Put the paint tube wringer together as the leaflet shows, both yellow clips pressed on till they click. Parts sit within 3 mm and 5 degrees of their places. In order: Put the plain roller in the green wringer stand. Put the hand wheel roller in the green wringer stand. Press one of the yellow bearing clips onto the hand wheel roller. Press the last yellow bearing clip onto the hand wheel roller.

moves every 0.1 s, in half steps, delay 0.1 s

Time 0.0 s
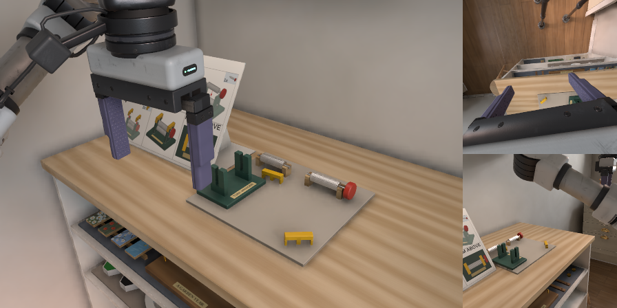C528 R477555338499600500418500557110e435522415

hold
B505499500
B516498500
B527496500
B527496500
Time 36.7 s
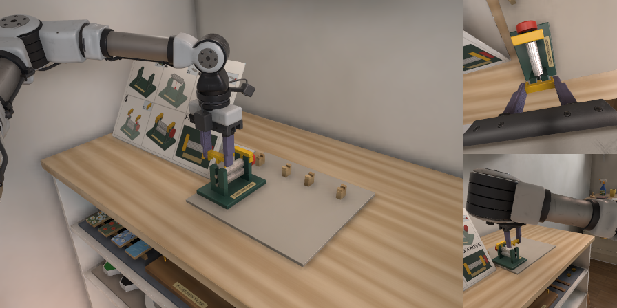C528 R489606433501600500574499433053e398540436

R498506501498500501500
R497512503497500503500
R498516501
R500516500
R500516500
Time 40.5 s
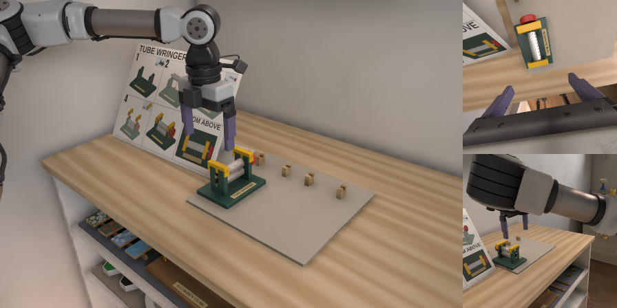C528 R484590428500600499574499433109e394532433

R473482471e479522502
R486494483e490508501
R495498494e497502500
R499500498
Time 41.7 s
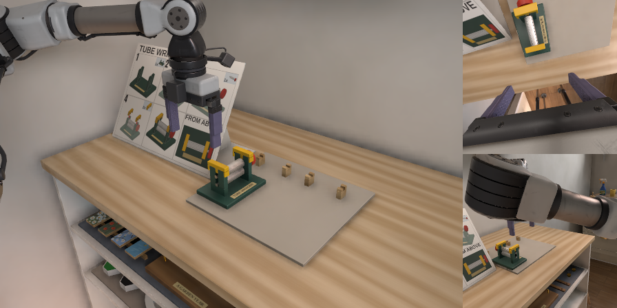C528 R478586423499600499574499433110e388535433

done
